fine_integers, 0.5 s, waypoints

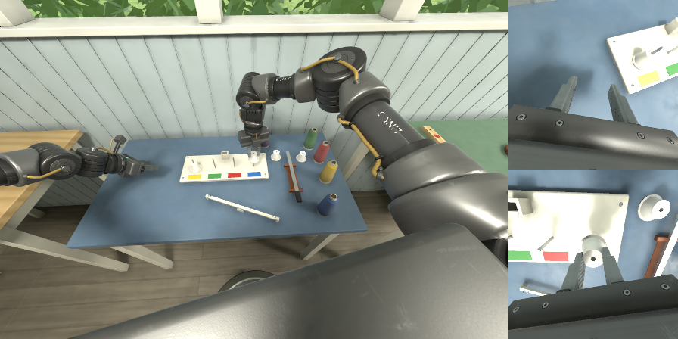R 617 -141 104, 0 0 -100, 6 -100 0, 27. L 665 287 94, 48 -43 -76, -66 -75 0, 50. Base. Head -14 52. Camera 123 -18 639, 60 -15 -79, -25 -97 0
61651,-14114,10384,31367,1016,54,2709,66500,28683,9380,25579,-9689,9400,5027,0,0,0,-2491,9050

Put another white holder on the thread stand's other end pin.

61576,-14145,5496,31356,1022,3,5009,66526,28680,9362,25593,-9690,9404,5027,3,0,-5,-2482,9050
